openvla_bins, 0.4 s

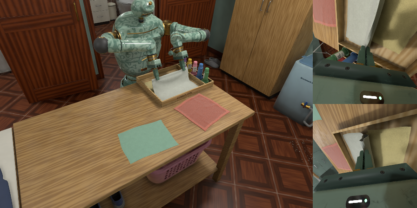R 5 -168 1287, 22 93 31, -49 -17 86, 2. L 188 -246 1378, 27 92 30, -48 -14 87, 2. Base. Camera 795, 0 -77 -64

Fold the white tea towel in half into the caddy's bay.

121 128 143 124 130 126 0 121 129 143 127 129 124 0 128 128 128
